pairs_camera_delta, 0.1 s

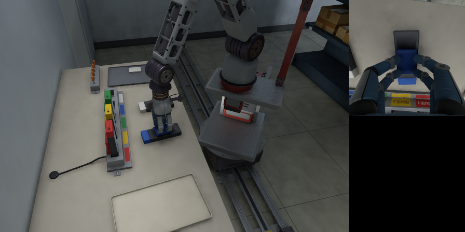R -50 39 998, 0 75 66, 33 62 -71, 26, tips 18 -21 147, 18 22 147, -18 21 146, -18 -20 146. Base. Camera 744, 0 -75 -66

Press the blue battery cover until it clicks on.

grip=-9 thumb thumb_x=+0 thumb_y=+5 thumb_z=-2 index index_x=+0 index_y=-9 index_z=-2 middle middle_x=+0 middle_y=-8 middle_z=-3 ring ring_x=+0 ring_y=+8 ring_z=-3 | base forward=+0 left=+0 turn_left=+0.0
